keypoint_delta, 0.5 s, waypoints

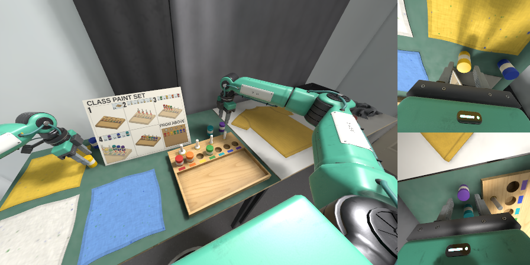R 141 441 617, -1 100 1, 39 1 -92, 53. L -496 471 367, 17 98 9, -40 -1 92, 49. Base. Camera 532, 0 66 75, 100 0 0

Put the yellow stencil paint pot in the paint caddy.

R502500501497501498498501499 L500516500502501495497500503 B500500500
